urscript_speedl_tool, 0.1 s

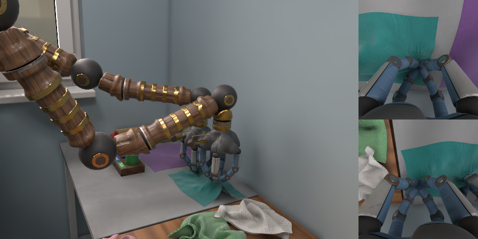R 147 498 944, 0 100 0, 31 0 95, 8, tips 0 -15 175, 13 -1 174, -1 12 174, -12 0 173. L 89 538 1094, 1 100 0, -95 0 31, 7, tips 0 15 175, 13 1 175, -1 -12 173, -12 0 174. Base. Camera 1341, 1 30 96, 100 -3 0

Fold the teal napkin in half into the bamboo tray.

speedl(in_tool([0.000, 0.000, 0.000, 0.00, 0.00, 0.00]), a=5) # right
rq_move(255) # right
set_thumb([0.000, 0.000, 0.000]) # right
set_index([0.000, 0.000, 0.000]) # right
set_middle([0.000, 0.000, 0.000]) # right
set_ring([0.000, 0.000, 0.000]) # right
speedl(in_tool([0.003, 0.005, -0.038, 0.00, 0.00, 0.00]), a=5) # left
rq_move(255) # left
set_thumb([0.000, 0.000, 0.000]) # left
set_index([0.000, 0.000, 0.000]) # left
set_middle([-0.003, 0.012, 0.001]) # left
set_ring([0.000, 0.000, 0.000]) # left
set_base([0.000, 0.000, 0.00])
